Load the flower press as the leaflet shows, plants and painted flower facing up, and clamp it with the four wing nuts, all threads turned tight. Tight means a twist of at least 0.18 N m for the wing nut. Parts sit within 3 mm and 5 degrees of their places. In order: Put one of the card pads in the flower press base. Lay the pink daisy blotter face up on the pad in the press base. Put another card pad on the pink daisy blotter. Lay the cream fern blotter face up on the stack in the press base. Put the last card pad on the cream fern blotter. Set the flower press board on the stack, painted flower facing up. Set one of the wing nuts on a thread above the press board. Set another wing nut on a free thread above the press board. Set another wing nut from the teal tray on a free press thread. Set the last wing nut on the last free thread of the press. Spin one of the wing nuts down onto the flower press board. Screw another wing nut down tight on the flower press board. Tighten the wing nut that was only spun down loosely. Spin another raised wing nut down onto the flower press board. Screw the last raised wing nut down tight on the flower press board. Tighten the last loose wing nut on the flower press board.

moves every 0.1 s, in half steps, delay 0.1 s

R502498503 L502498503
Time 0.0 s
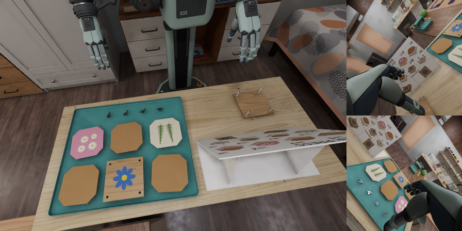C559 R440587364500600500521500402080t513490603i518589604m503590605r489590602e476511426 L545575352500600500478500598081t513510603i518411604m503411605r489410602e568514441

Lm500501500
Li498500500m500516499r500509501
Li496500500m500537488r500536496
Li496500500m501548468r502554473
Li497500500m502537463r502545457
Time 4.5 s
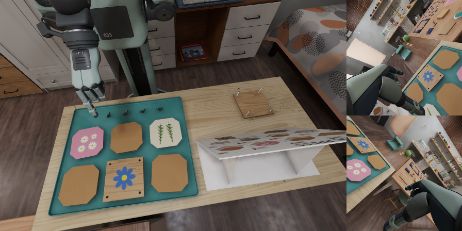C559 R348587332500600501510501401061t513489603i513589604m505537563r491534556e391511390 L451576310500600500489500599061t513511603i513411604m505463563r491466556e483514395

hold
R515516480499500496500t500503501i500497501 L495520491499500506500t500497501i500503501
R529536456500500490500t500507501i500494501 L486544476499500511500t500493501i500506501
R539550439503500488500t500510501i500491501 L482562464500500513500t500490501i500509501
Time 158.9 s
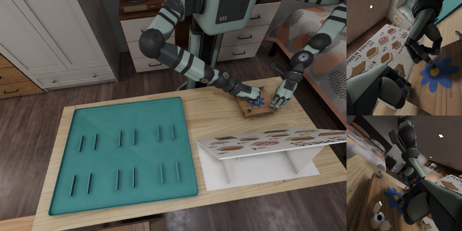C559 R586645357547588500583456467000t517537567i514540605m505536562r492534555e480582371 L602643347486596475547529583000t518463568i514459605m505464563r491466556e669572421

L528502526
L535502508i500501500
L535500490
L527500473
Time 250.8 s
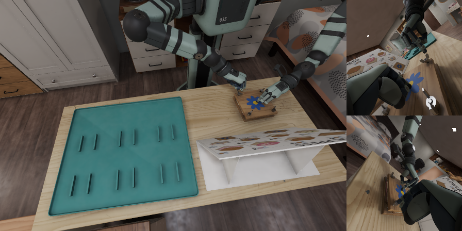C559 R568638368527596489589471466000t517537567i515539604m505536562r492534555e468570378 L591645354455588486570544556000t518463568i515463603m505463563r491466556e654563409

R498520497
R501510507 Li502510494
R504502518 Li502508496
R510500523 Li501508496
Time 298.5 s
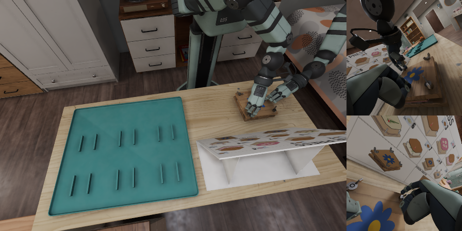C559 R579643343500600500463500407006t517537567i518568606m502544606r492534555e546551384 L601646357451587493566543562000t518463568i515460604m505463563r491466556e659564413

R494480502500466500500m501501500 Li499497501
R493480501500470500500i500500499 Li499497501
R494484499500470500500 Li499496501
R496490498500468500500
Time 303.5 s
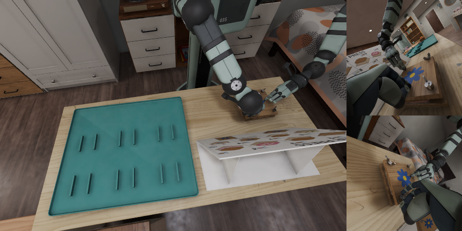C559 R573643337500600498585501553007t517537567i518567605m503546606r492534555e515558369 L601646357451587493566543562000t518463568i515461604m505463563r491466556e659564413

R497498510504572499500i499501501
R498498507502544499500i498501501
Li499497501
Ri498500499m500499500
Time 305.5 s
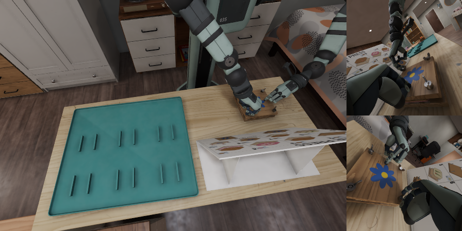C559 R573643341500600500591500458007t517537567i517569604m503545607r492534555e503547374 L601646357451587493566542562000t518463568i514460604m505463563r491466556e659564413

Ri499501501m500502498
R499500498500500500500i501496502m500505499 Li499495501
Ri503494502m500507500
R500500500500514500500i504493502m500507501 Li499494501
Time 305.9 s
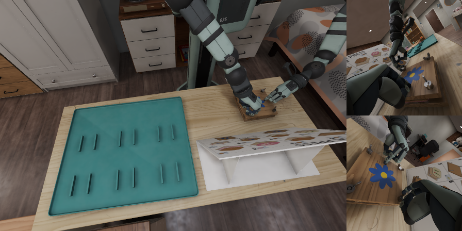C559 R573643341500600500590500456008t517537567i517569605m503546604r492534555e503547374 L601646357451587493566542562000t518463568i514460604m505463563r491466556e659564413

R502500503502540499500i504493501m500502502
R505500506502558499500i502496500m500497501
R508500507500564500500i499501499
R508500507501564502500i497506499m500493499e559494507
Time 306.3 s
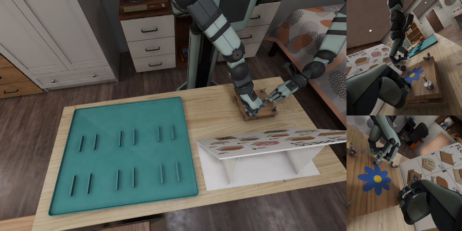C559 R574643342500600500570500429006t517537567i521562607m503549606r492534555e507545375 L601646357451587493566542562000t518463568i514460604m505463563r491466556e659564413

R508502507501562502500i496507498m501491498
R507502505500548500500i495507498m501491498 Li499494501
R502500503500524500500i495507498m501490496
Ri495508499m501491495 Li499494501
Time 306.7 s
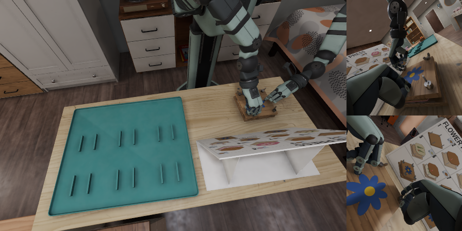C559 R576643343500600499538500407006t517537567i517567604m504545606r492534555e520544376 L601646357451587493566543562000t518463568i514460605m505463563r491466556e659564413

Ri497508500m500495496 Li499494501
Ri501504501m500501498 Li499493501
R499500498i505497502m499508501 Li499493501
R502500499502516499500i505494502m499509502
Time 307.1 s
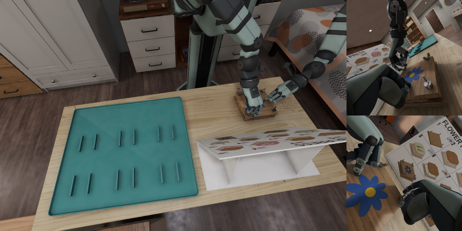C559 R576643343499600500537500407007t517537567i515574604m504540602r492534555e521544377 L601646357451587493566542562000t518463568i514459605m505463563r491466556e659564413

R506502501502540499500i504492501m498512504 Li498493501
R507502502500558500500i500496500m498512505 Li498492501
R510500503500564500500i499499499m499507504 Li498492501
R510502500500564500500m501499502 Li498491501
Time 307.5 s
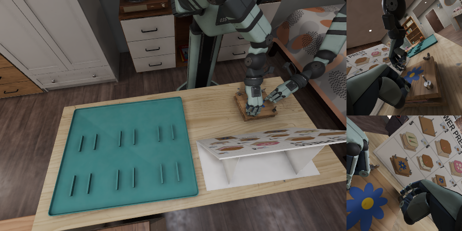C559 R577643343500600500505500400009t517537567i519566606m502552606r492534555e530545378 L601646357451587493566542562000t518463568i514459605m505463563r491466556e659564413

R509504498500564500500i498502499m502495501
R506504498502550499500i496503499m502495500
R503504500502524499500i495505500 Li498491501
R501504502i495505500 Li498491501
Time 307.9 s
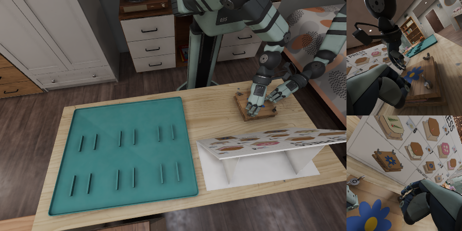C559 R579642343500600500465500406009t517537567i517567605m503550608r492534555e542550382 L601646357451587493566542562000t518463568i514458605m505463563r491466556e659564413

Ri497504501 Li498491501
Ri498504501 Li498491501
R500504500500512500500i499503501 Li498491501
R502504496502534499500i501502500
R503506495502548499500m501496499 Li498492501
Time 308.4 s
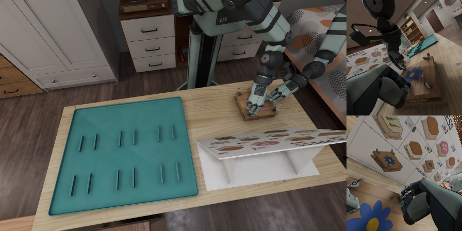C559 R579642343500600499462499408010t517537567i517568606m503551608r492534555e544551382 L601646357451587493566542562000t518463568i514457605m505463563r491466556e659564413

R505506493502554499500i500502499e554538524
R505506496502542499500i497504498e546530523
R503506498502520499500i495506498
Ri495507498
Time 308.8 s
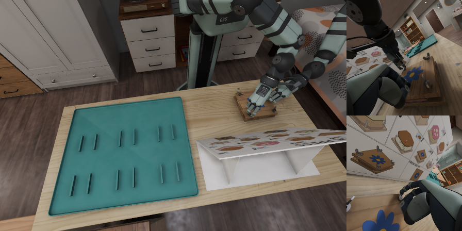C559 R580642342499600500433499426010t517537567i522566605m502553608r492534555e554557386 L601646357451587493566542562000t518463568i514457605m505463563r491466556e659564413

Ri495508500 Li499493501
R499506498499502498500i495507501 Li499493501
Ri495503501 Li499493501
R499506498i495502501 Li499494501
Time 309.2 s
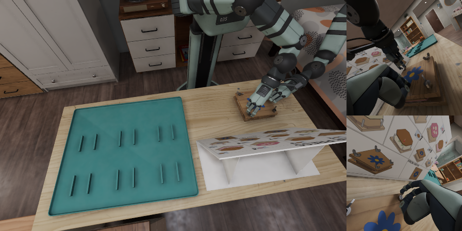C559 R580642342499600500431500428010t517537567i522567605m501553609r492534555e554557387 L601646357451587493566542562000t518463568i514457605m505463563r491466556e659564413

R497506500500486500500 Li499494501
R494506502502456499500i495501501 Li499494501
R491506505502436499500i495502501 Li499494501
R491506505502430499500i495502501 Li499494501
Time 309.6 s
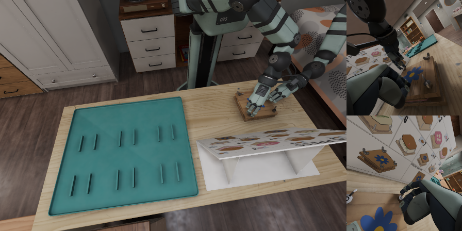C559 R579642342499600500449499414009t517537567i519567606m502551608r492534555e551554385 L601646357451587493566543562000t518463568i514457605m505463563r491466556e659564413

R491504505502428499500i495503500 Li499494501
R491504505502426499500i495502499
R490498503502436499500i498502498
R491486502500454497500i502500499m501498500
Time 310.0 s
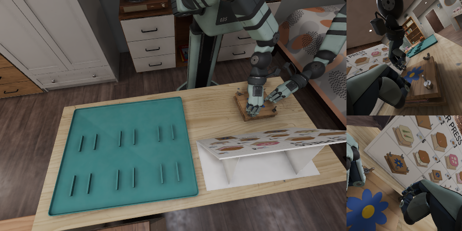C559 R577643343499600500501500400008t517537567i513569606m504547607r492534555e537545382 L601646357451587493566543562000t518463568i514457605m505463563r491466556e659564413

R494480499499466498500i504499500
R494478499500468500500
R491482505501468502500i502498500e452488494
R490486513500468500500i501499500
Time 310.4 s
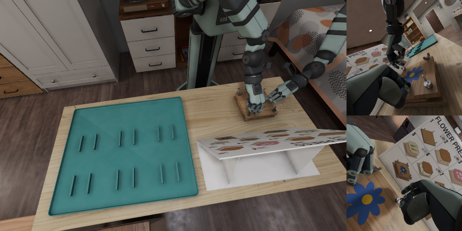C559 R577638343500600500528500404007t517537567i517569605m505545607r492534555e527539381 L601646357451587493566543562000t518463568i514457605m505463563r491466556e659564413

R488492527500458500500
R483498544500440500500
R481502553502424499500
R479504557502416499500 Li499494501
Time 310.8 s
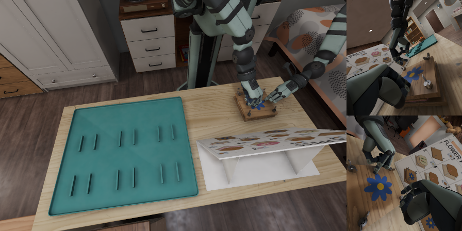C559 R574637351499600500563500422007t517537567i518568605m505545607r492534555e514537380 L601646357451587493566543562000t518463568i514457605m505463563r491466556e659564413

R479502557500416500500 Li499494501
R481502556500418500500e439518494 Li499494501
R484504548500430500500e458518492
R487506536500448500500
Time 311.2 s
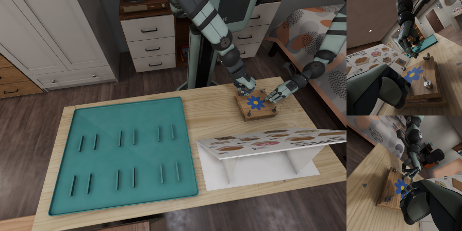C559 R570638364500600500596500474007t517537567i518568605m505545607r492534555e498539379 L601646357451587493566542562000t518463568i514457605m505463563r491466556e659564413

R492506519500468500500
R496504508
hold
Li498494501
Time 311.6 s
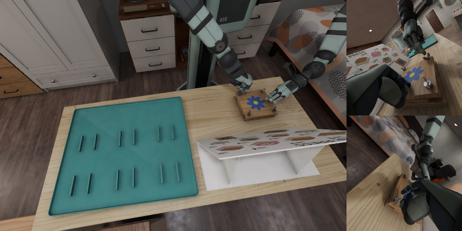C559 R569638368500600500600500493007t517537567i518568605m505545607r492534555e495541378 L601646357451587493566542562000t518463568i514457605m505463563r491466556e659564413

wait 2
R493508501
R490518500500502500500
R493520501
R496518501500506500500
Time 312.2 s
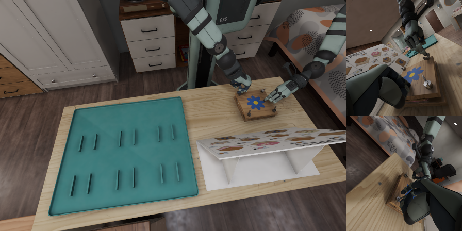C559 R568640368500600500600500492007t517537567i518568605m505545607r492534555e495542378 L601646357451587493566542562000t518463568i514457605m505463563r491466556e659564413

R501512504500534500500
R503504510500564500500
R506498511500576500500
R506500511502576499500
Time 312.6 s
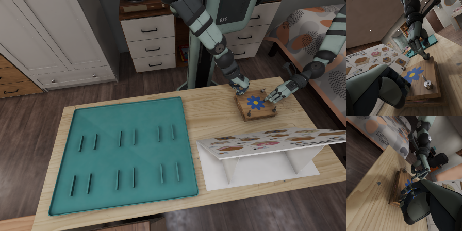C559 R568643369500600500594500467007t517537567i518568605m505545607r492534555e498542377 L601646357451587493566542562000t518463568i514458605m505463563r491466556e659564413

R507500509502574499500m500499500e595476517
R509500508500570500500m500498500e613478528
R511500507500570500500m501497500e622486536
R511500507500574500500e624494545
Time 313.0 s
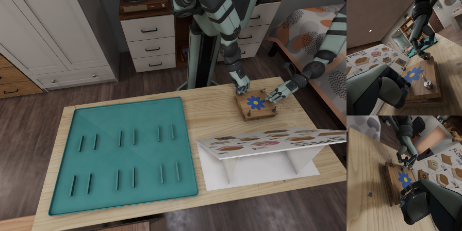C559 R569643370500600500563500422007t517537567i518568605m504545607r492534555e517536381 L601646357451587493566542562000t518463568i514458605m505463563r491466556e659564413

R509500505500556500500m501497500
R505500503500526500500m500497500
hold
hold
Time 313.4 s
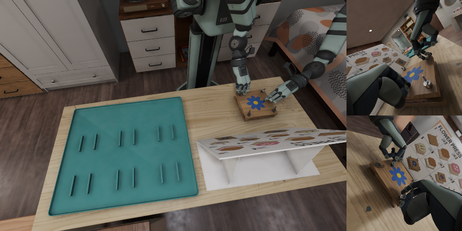C559 R571643371500600500528500404006t517537567i518568605m505544608r492534555e535535388 L601646357451587493566543562000t518463568i514457605m505463563r491466556e659564413

R500500500500504500500m500497500 Li499494501
R503500500500526500500 Li499494501
R507500502501550502500m500497500 Li499494501
R508500501503562500500e542526508 Li499494501
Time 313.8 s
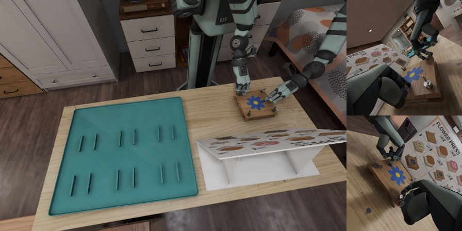C559 R571643371500600500519500402005t517537567i518568605m505542609r492534555e539535390 L601646357451587493566542562000t518463568i514458605m505463563r491466556e659564413

R510500500502564499500m500497499
R508502497500564500500e538530506
R506502498500560500500m500497500
R504502499502538499500 Li499494501
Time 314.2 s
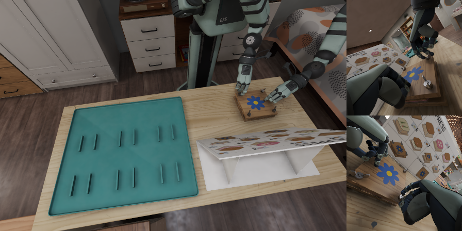C559 R573643371500600500472500404004t517537567i518568605m505539608r492534555e548540392 L601646357451587493566542562000t518463568i514457605m505463563r491466556e659564413

Rm500498500 Li499494501
Li499495500
Rm500498499
R498500501501494502500i499499501
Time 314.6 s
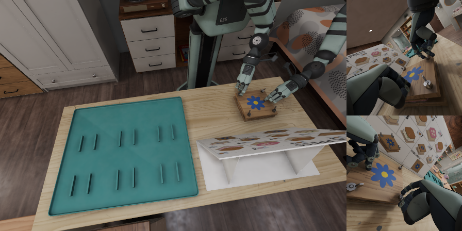C559 R574643370500600500457500410003t517537567i518568605m505538609r492534555e550542392 L601646357451587493566542562000t518463568i514457605m505463563r491466556e659564413

R494500502500468500500
R491500502500444500500
R490492503500448500500
R491482502500462500500i501500499 Li499495500
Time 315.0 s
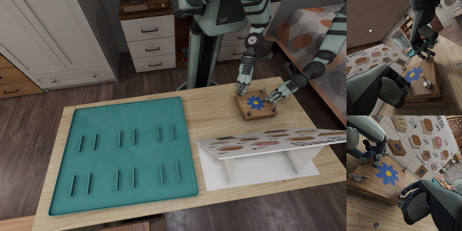C559 R574643371500600500478500402002t517537568i517567606m505537608r492534555e547540391 L601646357451587493566543562000t518463568i514457605m505463563r491466556e659564413

R493478501500468500500
R494478499500468500500
R496488498500466500500i500501500
R496496495500462500500 Li499495500
